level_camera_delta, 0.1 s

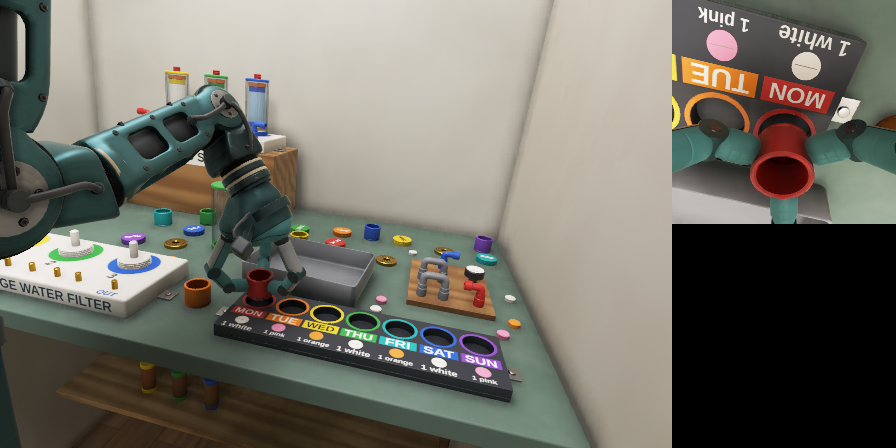R -87 276 517, 3 99 17, -87 -5 49, 32, tips 0 -25 136, 21 12 136, -20 12 135. Base. Camera 317, 3 31 95, 100 -9 0

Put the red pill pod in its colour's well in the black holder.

R501501501500500500485t500512492i482490487m516490490 B500500500
